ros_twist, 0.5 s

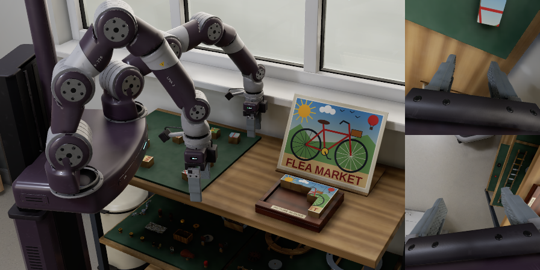R 342 -73 251, 0 0 -100, 0 100 0, 94. L 392 559 78, 0 -2 -100, 17 98 -2, 56. Base. Camera 658 -1306 1085, -21 85 -48, 98 21 -6

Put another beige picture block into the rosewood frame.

right_twist: {linear: {x: 0.000, y: 0.000, z: 0.000}, angular: {x: 0.00, y: 0.00, z: 0.00}}
right_gripper: {position: 0.094}
left_twist: {linear: {x: 0.000, y: 0.006, z: -0.001}, angular: {x: 0.00, y: 0.00, z: 0.00}}
left_gripper: {position: 0.057}
cmd_vel: {linear: {x: -0.001, y: 0.000}, angular: {z: 0.000}}
